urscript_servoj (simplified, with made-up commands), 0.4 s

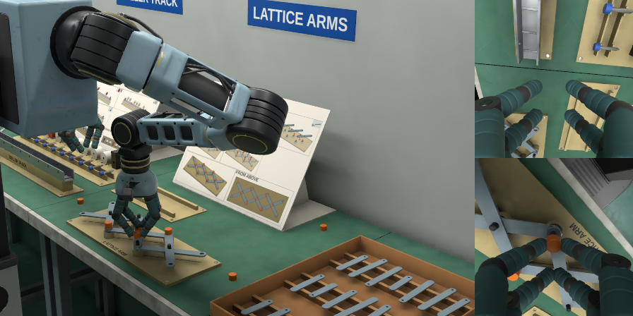R joints 60 33 -110 131 43 -79 -29, 229 -59 65, 4 5 -100, -70 71 1, 11, tips 19 -13 131, 19 14 131, -19 6 130, -19 -6 130. L joints 76 93 -103 127 -100 63 39, 328 335 131, 2 -14 -99, 100 9 0, 23, tips 19 20 131, 19 -20 131, -19 -20 132, -19 20 131. Torso joints 791. Base. Camera -491 -1167 662, 63 70 -32, 74 -67 1
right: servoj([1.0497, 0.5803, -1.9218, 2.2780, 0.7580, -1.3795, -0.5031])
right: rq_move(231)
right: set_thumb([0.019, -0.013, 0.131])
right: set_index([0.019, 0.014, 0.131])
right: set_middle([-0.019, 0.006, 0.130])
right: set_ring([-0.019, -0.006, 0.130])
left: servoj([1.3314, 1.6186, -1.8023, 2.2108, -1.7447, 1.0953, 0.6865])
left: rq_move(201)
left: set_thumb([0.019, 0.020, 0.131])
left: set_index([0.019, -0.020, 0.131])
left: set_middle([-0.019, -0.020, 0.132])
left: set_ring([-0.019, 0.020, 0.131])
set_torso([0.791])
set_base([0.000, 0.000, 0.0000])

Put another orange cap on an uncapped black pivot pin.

right: servoj([1.0291, 0.5737, -1.9354, 2.2446, 0.7339, -1.3581, -0.5015])
right: rq_move(255)
right: set_thumb([0.019, -0.006, 0.128])
right: set_index([0.019, 0.001, 0.126])
right: set_middle([-0.019, -0.004, 0.125])
right: set_ring([-0.019, 0.004, 0.125])
left: rq_move(202)
left: set_middle([-0.019, -0.021, 0.131])
left: set_ring([-0.019, 0.021, 0.131])
